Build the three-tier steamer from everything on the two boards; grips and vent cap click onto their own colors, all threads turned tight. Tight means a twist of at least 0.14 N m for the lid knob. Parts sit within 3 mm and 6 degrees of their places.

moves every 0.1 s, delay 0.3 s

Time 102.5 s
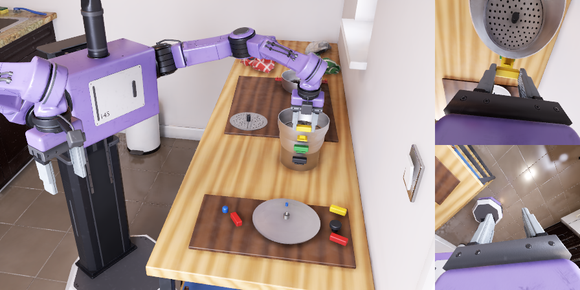C531 R427631427500600500441500420060e356591469 L573669551503599517598500481047e527619613

L500504504
L501508505
L501511504
L500514503500500499500
L500515501
L500513501
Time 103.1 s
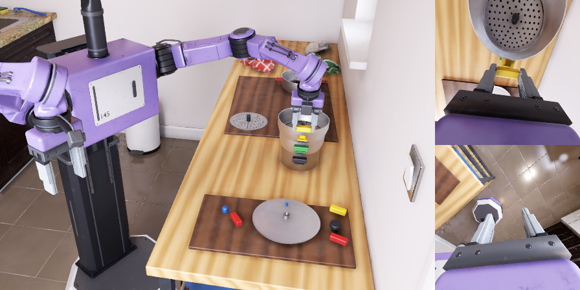C531 R427631427500600500441500420060e356591469 L573670552503599517598500481047e527620614

L500510500
hold
hold
hold
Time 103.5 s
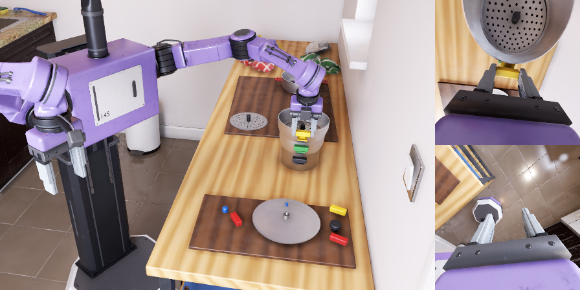C531 R427631427500600500441500420060e356591469 L573675553504598517598500481047e527621615

hold
L500505501
L500510502
L501514503
